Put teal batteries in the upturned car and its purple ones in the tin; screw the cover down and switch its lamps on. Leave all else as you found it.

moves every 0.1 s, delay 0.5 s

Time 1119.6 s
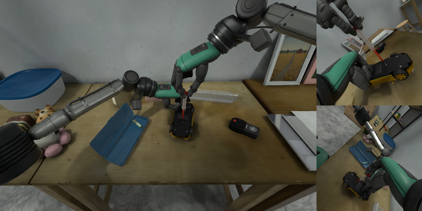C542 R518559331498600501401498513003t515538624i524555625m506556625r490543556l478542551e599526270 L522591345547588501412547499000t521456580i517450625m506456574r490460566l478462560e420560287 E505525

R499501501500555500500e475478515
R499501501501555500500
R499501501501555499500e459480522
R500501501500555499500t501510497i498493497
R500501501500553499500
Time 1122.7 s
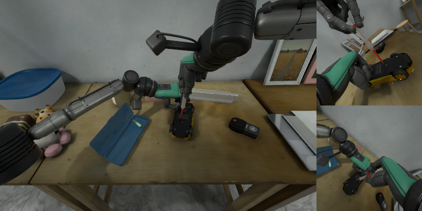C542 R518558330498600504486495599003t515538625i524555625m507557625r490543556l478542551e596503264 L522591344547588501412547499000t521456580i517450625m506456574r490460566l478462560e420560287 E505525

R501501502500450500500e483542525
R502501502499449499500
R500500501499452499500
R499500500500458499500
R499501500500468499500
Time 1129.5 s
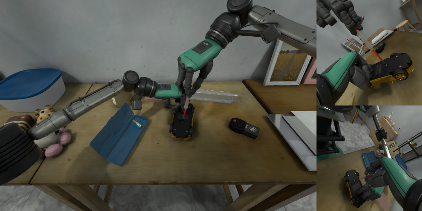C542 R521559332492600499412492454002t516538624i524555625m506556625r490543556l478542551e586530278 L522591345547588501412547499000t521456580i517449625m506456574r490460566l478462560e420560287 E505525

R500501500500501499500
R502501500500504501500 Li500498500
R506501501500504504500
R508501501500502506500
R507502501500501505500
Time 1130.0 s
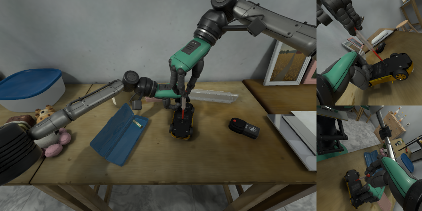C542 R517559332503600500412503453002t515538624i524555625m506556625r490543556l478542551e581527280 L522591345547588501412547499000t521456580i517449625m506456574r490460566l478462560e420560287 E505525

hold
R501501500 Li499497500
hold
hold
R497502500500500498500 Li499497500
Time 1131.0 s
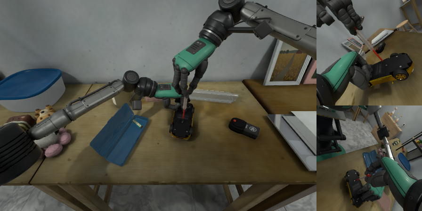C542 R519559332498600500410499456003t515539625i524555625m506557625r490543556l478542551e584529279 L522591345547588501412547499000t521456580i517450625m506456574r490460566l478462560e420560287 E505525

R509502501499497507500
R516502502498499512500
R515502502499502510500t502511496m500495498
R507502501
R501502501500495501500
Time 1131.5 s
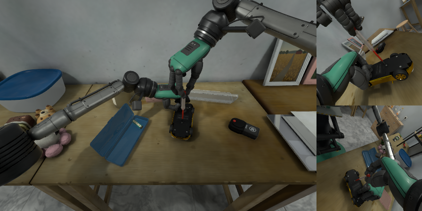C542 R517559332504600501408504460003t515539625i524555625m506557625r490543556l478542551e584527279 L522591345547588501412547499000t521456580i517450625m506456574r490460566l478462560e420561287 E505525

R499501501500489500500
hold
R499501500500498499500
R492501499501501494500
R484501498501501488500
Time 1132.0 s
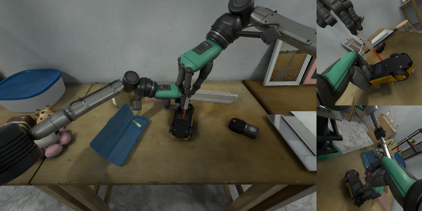C542 R521559332492600499409493460003t515539624i524555625m507557625r490543556l478542551e588530277 L522591345547588501412547499000t521456580i517450625m506456574r490460566l478462560e420560287 E505525

R485501499501499490500
R493501500500498495500
R500501501500501499500
R502501500500504501500
R506501501500504504500
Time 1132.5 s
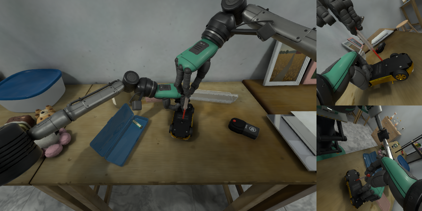C542 R519559332497600500412497453003t515539624i524555625m507557625r490543556l478542551e584530279 L522591345547588501412547499000t521456580i517450625m506456574r490460566l478462560e420560287 E505525

R508501501500502506500 Li500497500
R507501501500501505500
hold
hold
Li499497500
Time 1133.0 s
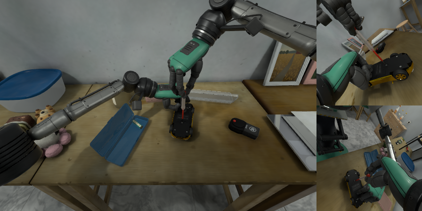C542 R517559332503600500411503455003t515539624i524556625m507557625r490543556l478542551e581527280 L522591345547588501412547499000t521456580i517450625m506456574r490460566l478462560e420560287 E505525

Li499497500
R499501500500500499500e500496500
R496501500500500497500
R494501500500502496500
R494502499500506496500
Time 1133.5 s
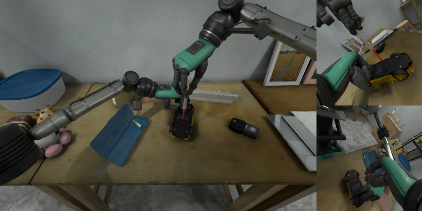C542 R519559332498600500410498456003t515539624i524555625m507557625r490543556l478542551e584529279 L522591345547588501412547499000t521456580i517450625m506456574r490460566l478462560e420560287 E505525

R497502499501506497500
R499501500501502499500
R505501501500498503500
R514502502499498510500
R517502502498500512500
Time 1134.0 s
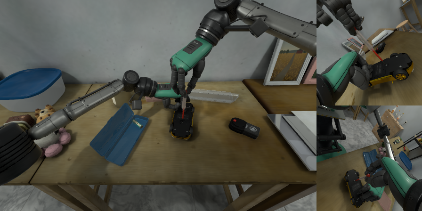C542 R518559332502600500409502458003t515539624i524556625m507557625r490543556l478542551e583527279 L522591344547588501412547499000t521456580i517450625m506456574r490460566l478462560e420560287 E505525

R511502501499502508500
R503502501500498503500
R499501501500491500500
R499501501500489500500
Li499496500
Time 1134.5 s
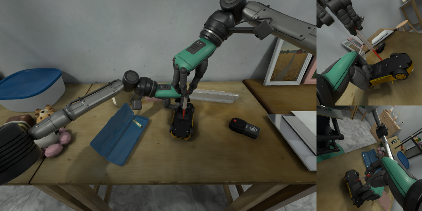C542 R520559332496600500409496460003t515539624i524555625m507557625r490543556l478542551e586528278 L522591344547588501412547499000t521456580i517450625m506456574r490460566l478462560e420560287 E505525

R496501500501499496500
R487501498501501490500
R483501498501500488500e484486506
hold
hold
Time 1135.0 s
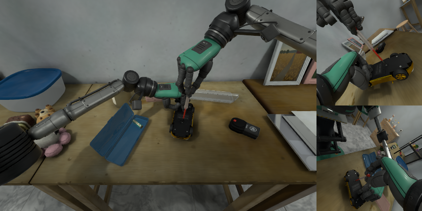C542 R521559332492600499413492452003t515539624i524556625m507557625r490543556l478542551e586530278 L522591344547588501412547499000t521456580i517450625m506456574r490460566l478462560e420560287 E505525

R501501500500503500500
R503501500500505502500
R507501501500504505500
R509501502500502506500
hold
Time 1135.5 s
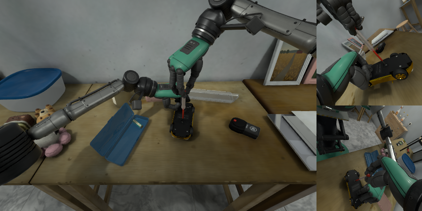C542 R517558332504600500413503452003t515539624i524556625m507557625r490543556l478542551e581526280 L522591344547588501412547499000t521456580i517449625m506456574r490460566l478462560e421560287 E505525

hold
hold
R500500500
R500499500
hold
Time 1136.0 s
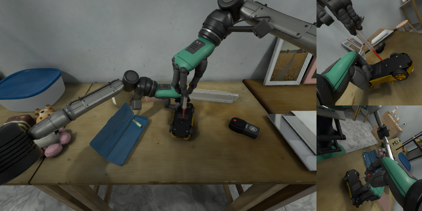C542 R519558332498600500410499456003t515539624i524556625m507557625r490543556l478542551e584527279 L522591344547588501412547499000t521456580i517450625m506456574r490460566l478462560e420560287 E505525

R499498500
hold
hold
hold
R500500499
R499501497
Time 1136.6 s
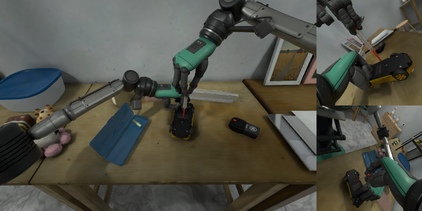C542 R519558332498600500410498456003t515539624i524556625m507557625r490543556l478542551e585528279 L522591344547588501412547499000t521456580i517450625m506456574r490460566l478462560e420560287 E505525

hold
R500501498
R500500499
hold
hold
Li500497500
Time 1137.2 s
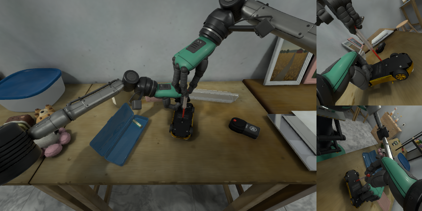C542 R519558331498600500410498456003t515539624i524556625m507557625r490543556l478542551e585528278 L522591344547588501412547499000t521456580i517450625m506456574r490460566l478462560e420560287 E505525

hold
hold
Li499497500
hold
R500501499
hold
R500502500
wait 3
R496501500500499497500
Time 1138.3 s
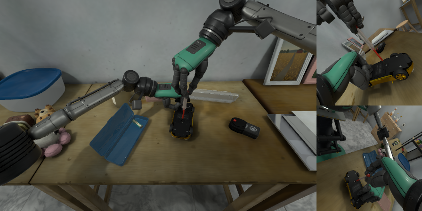C542 R519558331498600500410498456003t515539624i524556625m507557625r490543556l478542551e585528278 L522591344547588501412547499000t521456580i517450625m506456574r490460566l478462560e420560287 E505525

R492501499500499494500
R492501499500496494500
R497501500500493497500
hold
R502501501500498502500
R510501502499500507500
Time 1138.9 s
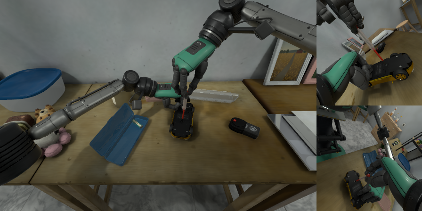C542 R518558331499600500410499456003t515539624i524556625m507557625r490543556l478542551e585528279 L522591344547588501412547499000t521456580i517450625m506456574r490460566l478462560e420560287 E505525

R517501502499501512500
R514502502499507510500
R506501500499513505500e519503491
R500501500499511501500
R498501500499505499500
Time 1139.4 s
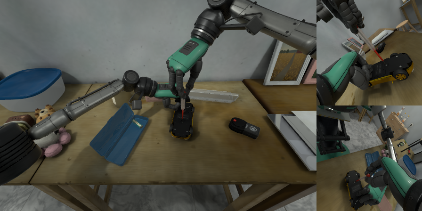C542 R517558330504600500414503450003t515539624i524556625m507557625r490543556l478542551e581527280 L522591344547588501412547499000t521456580i517450625m506456574r490460566l478462560e420560287 E505525

R491501499500501493500
R485501499501500488500
R487501499501497490500
R495501500500494496500
R504501501500494503500
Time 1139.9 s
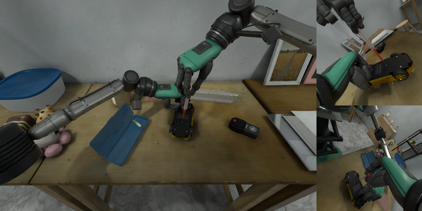C542 R521559331492600499408492461003t515539624i524556625m507557625r490543556l478542551e589530276 L522591345547588501412547499000t521456580i517450625m506456574r490460566l478462560e420560287 E505525

R509501501500497506500
R508501501
R504501501500500502500
R500501500
hold
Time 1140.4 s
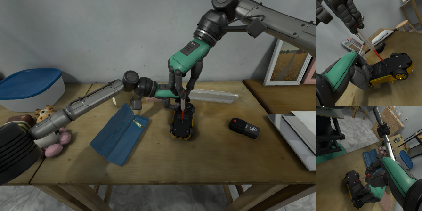C542 R517559331504600500409503458003t515539624i524556625m507557625r490543556l478542551e584527279 L522591345547588501412547499000t521456580i517449625m506456574r490460566l478462560e420560287 E505525

hold
R497501500500500498500
R494501500500499496500 Li499496500
R494501500500496495500
R496501500500493496500
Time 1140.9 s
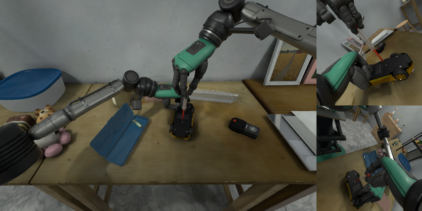C542 R519559331498600500410498456003t515539624i524556625m507557625r490543556l478542551e585529278 L522591345547588501412547499000t521456580i517450625m506456574r490460566l478462560e420560287 E505525

R498501500500496498500
R501501500500501501500
R510501501499503507500
R517501502499502512500e520509491
R515501502499499510500e514506494
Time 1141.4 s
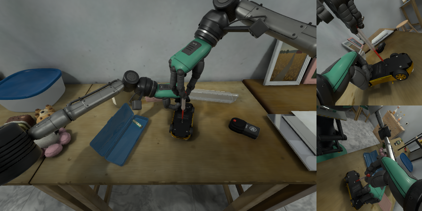C542 R517559331502600500411502454003t515539624i524556625m507557625r490543556l478542551e583527280 L522591345547588501412547499000t521456580i517450625m506456574r490460566l478462560e420560287 E505525

hold
R500501501499504501500
R499501501499511500500
hold
R500501499500502499500
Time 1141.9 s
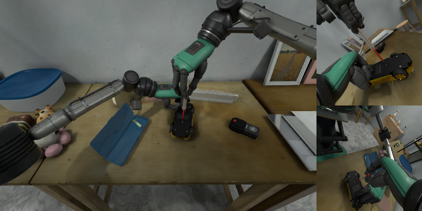C542 R519559331496600499412496453003t515539624i524556625m507557625r490543556l478542551e585529279 L522591345547588501412547499000t521456580i517449625m506456574r490460566l478462560e420560287 E505525

R491501499501498493500
R484501499502499488500
R486501499501501490500
hold
R500501501500499499500 Li500497500
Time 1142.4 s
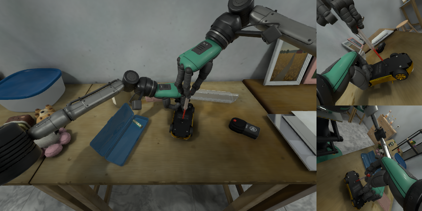C542 R521559331492600499409492460003t515539624i524556625m507557625r490543556l478542551e589530277 L522591345547588501412547499000t521456580i517449625m506456574r490460566l478462560e420560287 E505525

R502501501500496501500 Li500498500
R505501501499496503500
R508501501499498506500
R507501501
hold
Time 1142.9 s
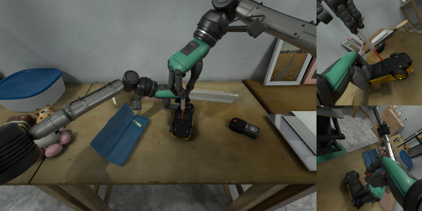C542 R517559330504600500409504460003t515539624i524556625m507557625r490543556l478542551e584527279 L522591345547588501412547499000t521456580i517449625m506456574r490460566l478462560e420560287 E505525

Li499497500
R500501500
hold
R499501500500500499500
R496500500500500497500
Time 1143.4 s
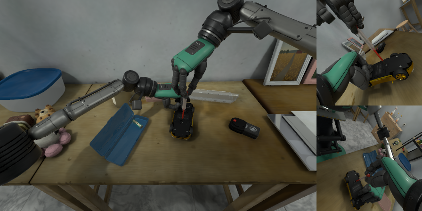C542 R519559331498600500410498456003t515539624i524556625m507557625r490543556l478542551e585529279 L522591345547588501412547499000t521456580i517450625m506456574r490460566l478462560e420560287 E505525

R494500500500497496500
R494501500500493496500
hold
R499500500500499499500
R505500500500503503500 Li499497500
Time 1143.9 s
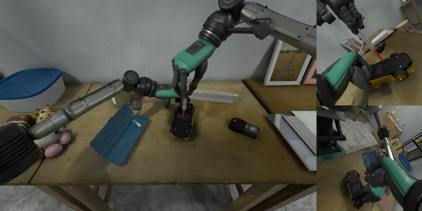C542 R518559331499600499410499456003t515539624i524556625m507557625r490543556l478542551e585529279 L522591344547588501412547499000t521456580i517450625m506456574r490460566l478462560e420560287 E505525

R514501501500503510500e519506493 Li499497500
R516501502499500512500
R510501502499497507500 Li499497500
R502501500499501502500
R499500500499509500500 Li499496500
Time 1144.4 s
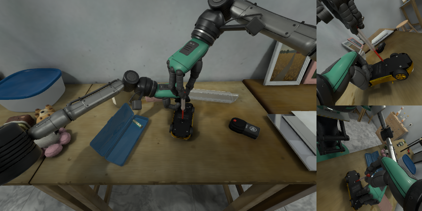C542 R517559331504600499413503451003t515539624i524556625m507557625r490543556l478542551e581527280 L522591344547588501412547499000t521456580i517450625m506456574r490460566l478462560e420560287 E505525

R500500500499510500500
R501501500500504500500
R496501500501499497500
R486500499501499490500
R483500498501500488500
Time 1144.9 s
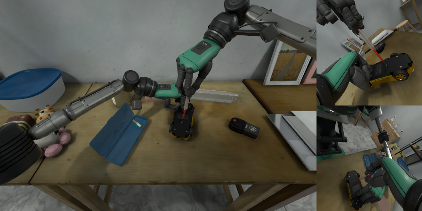C542 R521559331492600499413492452003t515539624i524556625m507557625r490543556l478542551e586530278 L522591344547588501412547499000t521456580i517450625m506456574r490460566l478462560e420560287 E505525

R489500499501502492500
R498501500501501498500
R501500500500497500500
R503500501499495502500
R506500502499497505500
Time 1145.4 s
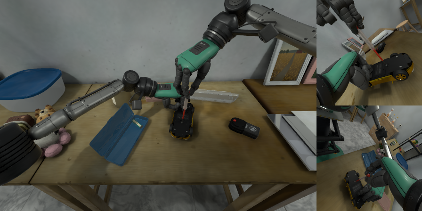C542 R519559331497600499409497459003t515539624i524556625m507557625r490543556l478542551e586529278 L522591344547588501412547499000t521456580i517450625m506456574r490460566l478462560e420560287 E505525

R508500501500499506500
R506500500500500504500
hold
hold
hold
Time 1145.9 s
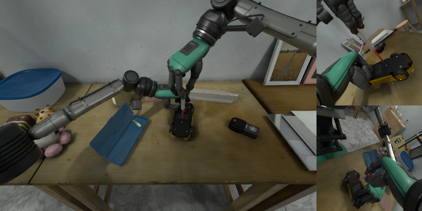C542 R517559331504600500410503457003t515539624i524556625m507557625r490543556l478542551e583527279 L522591344547588501412547499000t521456580i517450625m506456574r490460566l478462560e420560287 E505525

hold
R500501500
R500501500500501500500
R500501500500506500500e506497497
R500501500500512500500
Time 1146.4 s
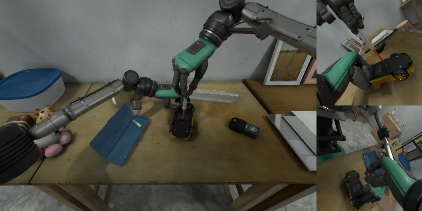C542 R519559331498600500410498456003t515539624i524556625m507557625r490543556l478542551e585529278 L522591344547588501412547499000t521456580i517450625m506456574r490460566l478462560e420560287 E505525

R500501500500521500500t502510497m499494497
R499501500500529500500
R499501500500537500500e530496480
R499501500500544501500
R500501500500550501500
R499501499500553501500e523483478
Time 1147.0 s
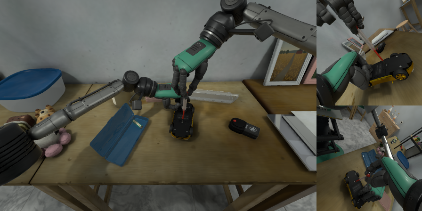C542 R519559331498600500407498463003t515539624i524556625m507557625r490543556l478542551e587528277 L522591345547588501412547499000t521456580i517449625m506456574r490460566l478462560e420560287 E505525

R499501499500553501500
R498501500500553501500
R499501501501553501500
R499501501501554500500e486478507 Li500497500
R499501500500555500500
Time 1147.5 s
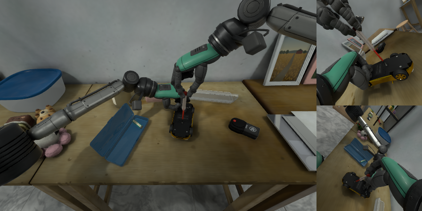C542 R518559331499600501404498528002t515538624i524555625m506556625r490543556l478542551e601526268 L522591345547588501412547499000t521456580i517449625m506456574r490460566l478462560e420560287 E505525

R499501501500556500500e466478520
R499501501501556500500
R499501501501555499500
R499501501500553499500e452490523 Li499497500
R499501501499549499500e452488517 Le501499500
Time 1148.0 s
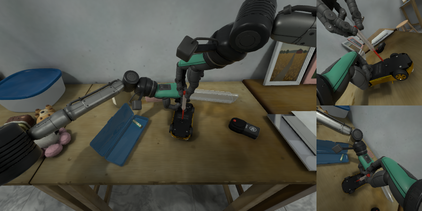C542 R518559331498600502465497594002t515538624i524555625m506556625r490543556l478542551e602516265 L522591345547588501412547499000t521456580i517450625m506456574r490460566l478462560e420560287 E505525

R499501500499543499500e456482509
R500501500500536499500e461477502
R500501500500527499500e468480499
R500500500500520499500
R500501500499511500500
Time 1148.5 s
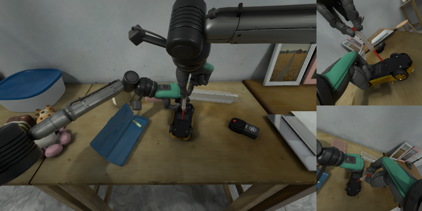C542 R517559331499600504555497583003t515538625i524555625m506556625r490543556l478542551e583508275 L522591345547588501412547499000t521456580i517450625m506456574r490460566l478462560e420560287 E505525

R500501500499504500500
hold
hold
hold
R500499500t501511496m500496498
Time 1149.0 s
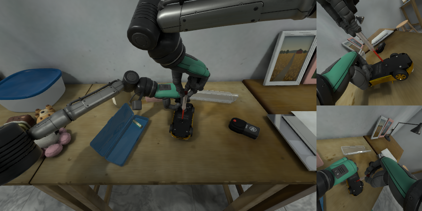C542 R517559331503600504592496540003t515538625i524555625m506556625r490543556l478542551e566500277 L522591345547588501412547499000t521456580i517450625m506456574r490460566l478462560e420560287 E505525

R500498500500499500500
R500497500500494500500
R500497500500486500500e510494495
R501498500500476500500
R501499499500468500500
R501500499500459500500e539498486
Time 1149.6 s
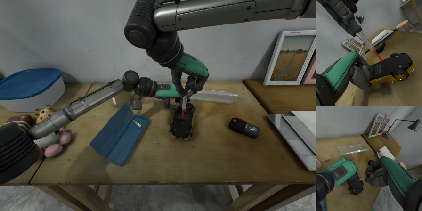C542 R517559331503600503593496537003t515538624i524555625m506556625r490543556l478542551e565500278 L522591344547588501412547499000t521456580i517450625m506456574r490460566l478462560e420560287 E505525

R501500499500452500500
R502500499500445500500e553508478
R502500499500441501500
R503499500501441501500e550522476
R503499500501443500500
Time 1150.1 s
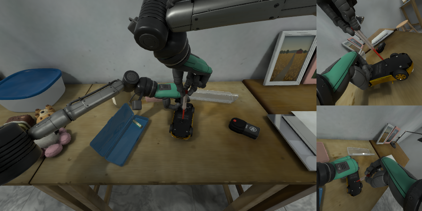C542 R517558331502600504578496563003t515539624i524555625m506557625r490543556l478542551e572498275 L522591345547588501412547499000t521456580i517450625m506456574r490460566l478462560e420560287 E505525

R503500501501446500500
R502500502500449501500e518523492
R502500502500450501500
R501499503500451500500e501535511
R502499503500451500500e492549521
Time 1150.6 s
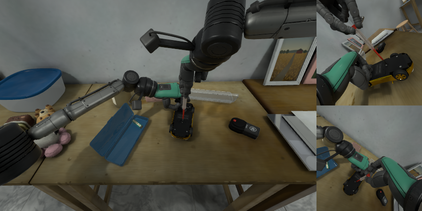C542 R518558331499600504496496600003t515539624i524555625m506557625r490543556l478542551e596504265 L522591344547588501412547499000t521456580i517450625m506456574r490460566l478462560e420560287 E505525

R502501503500450500500
R501502502500449500500
R499500502500452500500
R499500501499459499500t501510497i498493497
R500500501499469499500
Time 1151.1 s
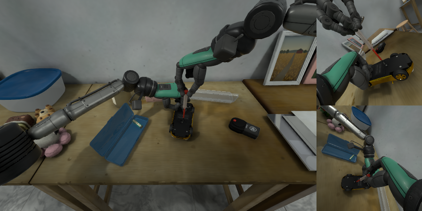C542 R519558331498600503419497559003t515539624i524555625m506557625r490543556l478542551e604517262 L522591345547588501412547499000t521456580i517450625m506456574r490460566l478462560e420560287 E505525

R500500501500477499500
R500500500500487499500
hold
hold
R500500499500500500500
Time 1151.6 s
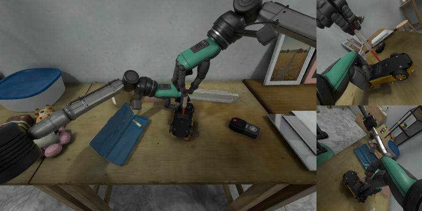C542 R519558332497600500402497481003t515539624i524555625m506557625r490543556l478542551e592529275 L522591344547588501412547499000t521456580i517450625m506456574r490460566l478462560e420560287 E505525

R500500498
R501501497
R501501497 Li499496500
hold
hold
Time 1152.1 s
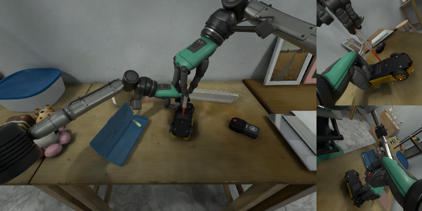C542 R519558332498600500408498460003t514538624i524555625m506557625r490543556l478542551e586529278 L522591344547588501412547499000t521456580i517450625m506456574r490460566l478462560e420560287 E505525

hold
hold
hold
hold
R500501500
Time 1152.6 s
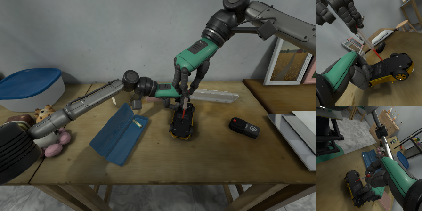C542 R519558331498600500408498460003t514538624i524555625m506557625r490543556l478542551e587529277 L522591344547588501412547499000t521456580i517449625m506456574r490460566l478462560e420560287 E505525

hold
R500502500
hold
R500502500
Rt502511497m500496499
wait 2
R500501500500506500500e506497497
R500501500500513500500
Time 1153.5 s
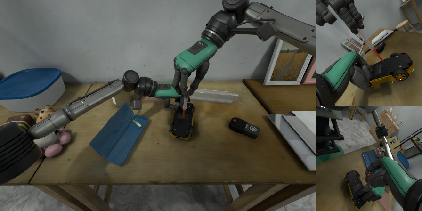C542 R519559331498600500408498460003t514538624i523555625m506557625r490543556l478542551e587530278 L522591344547588501412547499000t521456580i517449625m506456574r490460566l478462560e420560287 E505525

R500501499500521500500
R500501499499528500500
R499501499499537500500e527495481 Li499497500
R499501499500543500500
R498501499500549500500
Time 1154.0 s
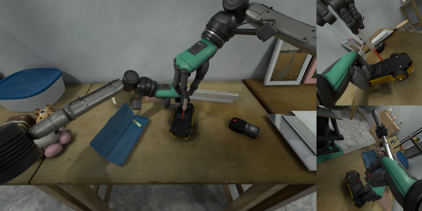C542 R519559330498600500407498462003t514538625i524555625m506557625r490543556l478542551e588529277 L522591344547588501412547499000t521456580i517449625m506456574r490460566l478462560e420560287 E505525

R498501499500553500500
R497501500499554501500e513480485
R498501500500554501500
R498502501500554501500
R498502501500555501500e483477509
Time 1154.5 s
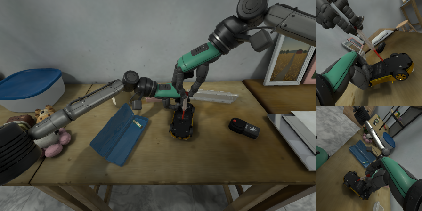C542 R519559330499600500401499514003t514538625i524555625m506557625r490543556l478542551e599528269 L522591345547588501412547499000t521456580i517450625m506456574r490460566l478462560e420560287 E505525

R498501501500555500500
R499501502500555500500
R499501502500555500500
R500502502500555500500e455486523
R500501501500552500500 Li500497500
